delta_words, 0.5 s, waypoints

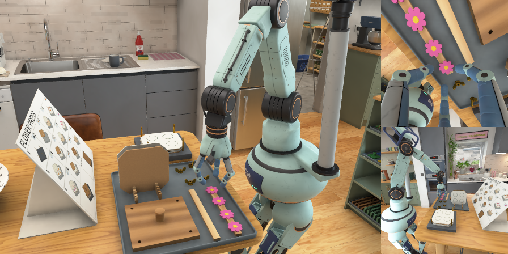R 85 536 828, 1 100 1, -73 0 68, 49, tips 0 -33 147, 29 16 147, -28 16 147. Base. Camera 1545, 1 40 91, 100 -2 0

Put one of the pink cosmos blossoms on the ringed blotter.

R left 3 down 27 away 1 tipnear 1 cw 1 open 3t500498500i501501500m498501500 B500500500
